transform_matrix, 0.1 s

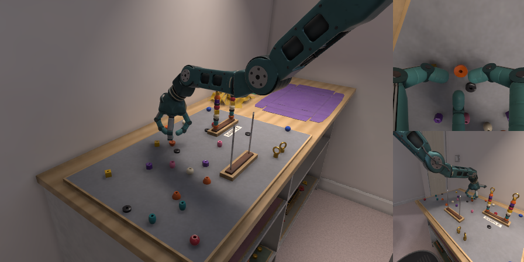R 636 -59 51, 5 4 -100, -99 -8 -6, 31, tips 0 -24 137, 21 12 137, -21 12 137. Base. Camera 45 607 510, 53 -73 -44, -80 -59 2
matrix: 0.085 -0.995 0.054 0.636 -0.996 -0.083 0.040 -0.059 -0.036 -0.057 -0.998 0.051; gripper: 0.031; thumb: 0.000 -0.024 0.137; index: 0.021 0.012 0.137; middle: -0.021 0.012 0.137
base: 0.000 0.000 0.000

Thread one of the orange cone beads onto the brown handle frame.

matrix: 0.085 -0.995 0.053 0.636 -0.996 -0.083 0.040 -0.059 -0.036 -0.057 -0.998 0.043; gripper: 0.032; thumb: 0.000 -0.024 0.136
